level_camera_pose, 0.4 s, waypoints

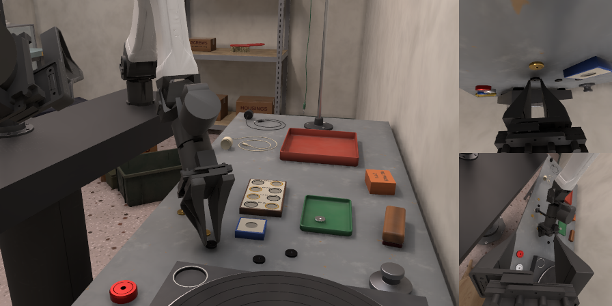R -221 107 534, 32 63 71, 89 -45 -1, 75. L -32 373 620, 27 69 -67, 93 0 37, 19. Camera 393, 0 34 94, 100 0 0
R445527383532563571589455499075 L492593405527569433593500537019

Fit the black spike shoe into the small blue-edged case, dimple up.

L501586412530577443588501547018
